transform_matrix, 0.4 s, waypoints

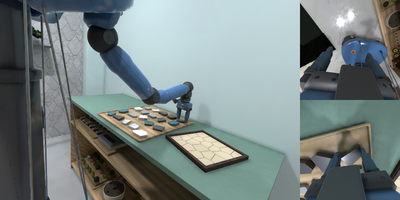R 430 -689 787, 0 0 -100, -80 -60 0, 58. L 321 225 707, 0 0 -100, 0 -100 0, 94. Base. Camera -563 -367 1133, 97 -8 -23, -6 -99 11
right matrix: 0.596 -0.803 0.000 0.430 -0.803 -0.596 0.002 -0.689 -0.002 -0.001 -1.000 0.787; gripper: 0.058
left matrix: 1.000 0.000 0.000 0.321 0.000 -1.000 0.000 0.225 0.000 0.000 -1.000 0.707; gripper: 0.094
base: 0.000 0.000 0.000

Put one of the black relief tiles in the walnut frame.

right matrix: 0.598 -0.802 -0.001 0.422 -0.802 -0.598 -0.003 -0.692 0.002 0.003 -1.000 0.811; gripper: 0.049
left matrix: 1.000 0.000 0.000 0.321 0.000 -1.000 0.000 0.225 0.000 0.000 -1.000 0.706
